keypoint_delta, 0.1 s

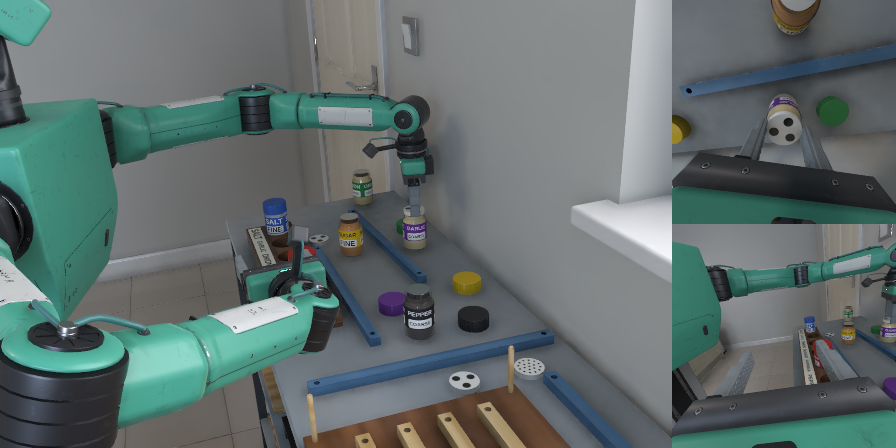R -142 438 943, -32 1 95, 95 1 32, 85. L 128 542 1376, 1 100 1, 3 -1 100, 45. Base. Camera 639, -3 38 92, 100 9 0

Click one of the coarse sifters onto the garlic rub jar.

R500500500 L500501500500500516499500486 B500500500
